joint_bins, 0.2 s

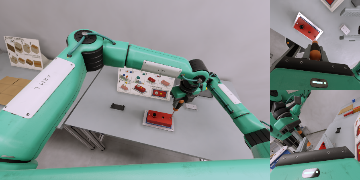R joints 31 45 -27 78 -38 100 -64, 533 -286 223, -35 94 2, 86 33 -39, 55. L joints 99 -15 -102 84 -80 77 108, 433 -236 221, 0 0 -100, 19 -98 0, 29. Torso joints 745. Base. Head -2 49. Camera 134 -7 683, 66 -2 -75, -4 -100 0

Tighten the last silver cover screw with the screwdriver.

128 128 128 128 128 128 128 129 130 127 125 127 131 125 190 0 128 128 128 128 128 128
